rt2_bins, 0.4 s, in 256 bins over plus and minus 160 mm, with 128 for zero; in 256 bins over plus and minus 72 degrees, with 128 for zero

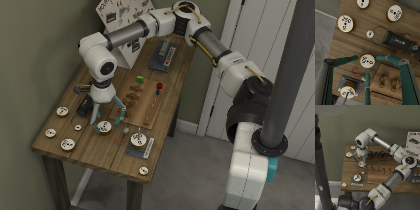R 524 -157 44, 0 0 -100, -14 -99 0, 67, tips 0 -40 200, 34 20 199, -35 20 199. Camera 179 623 1092, 13 -66 -74, -96 -28 8

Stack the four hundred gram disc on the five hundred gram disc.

0 128 128 121 128 128 128 157 128 128 128 128 128 128 128 128 128
